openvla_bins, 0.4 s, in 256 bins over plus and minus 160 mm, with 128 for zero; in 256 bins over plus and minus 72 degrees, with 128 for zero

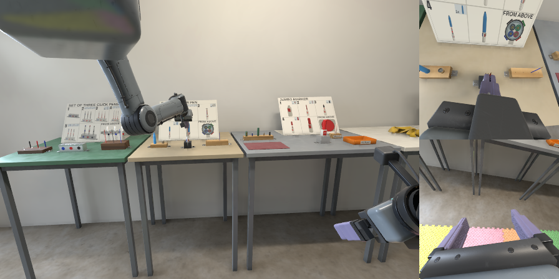R 306 159 404, 8 45 89, 93 -35 9, 94. L -134 -82 1204, 10 50 86, 99 0 -12, 1. Base. Camera 340, -2 -97 -24

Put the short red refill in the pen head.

128 128 128 128 128 128 255 128 128 131 128 128 128 1 128 128 128
